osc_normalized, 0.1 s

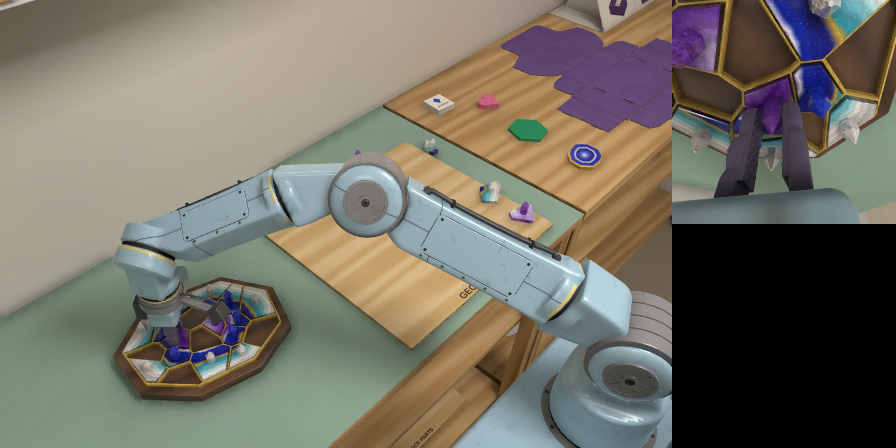R 611 389 50, -1 0 -100, -71 71 0, 18. Base. Camera -28 636 884, 53 -51 -68, -70 -72 0

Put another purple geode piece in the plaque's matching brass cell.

[0.000, -0.003, 0.071, 0.000, 0.000, 0.000, 0.50, 0.000, 0.000, 0.000]
